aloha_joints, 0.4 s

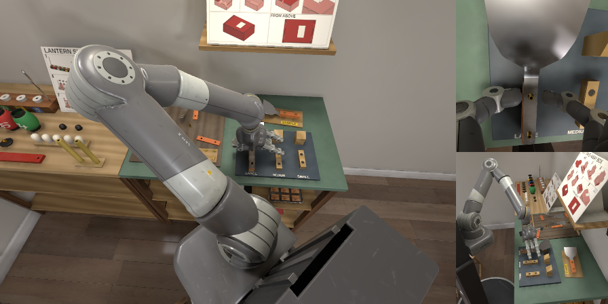R joints -24 50 -77 139 64 48 12, 323 -295 46, 4 -22 -98, -68 -72 13, 26, tips 0 -26 157, 30 123 158, 0 23 160, -30 124 157. Torso joints 733. Base. Head -40 56. Camera -5 111 770, 43 -36 -83, -64 -77 0
[-0.416, 0.867, -1.338, 2.431, 1.110, 0.837, 0.206, 0.17, 0.000, -0.026, 0.157, 0.030, 0.123, 0.158, 0.000, 0.023, 0.160, -0.030, 0.124, 0.157, 0.733, 0.000, 0.000, 0.000, -0.690, 0.974]

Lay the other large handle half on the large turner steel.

[-0.457, 0.793, -1.425, 2.425, 0.975, 0.865, 0.180, 0.11, 0.000, -0.021, 0.156, 0.030, 0.120, 0.161, 0.000, 0.017, 0.157, -0.030, 0.122, 0.160, 0.733, 0.000, 0.000, 0.000, -0.690, 0.974]
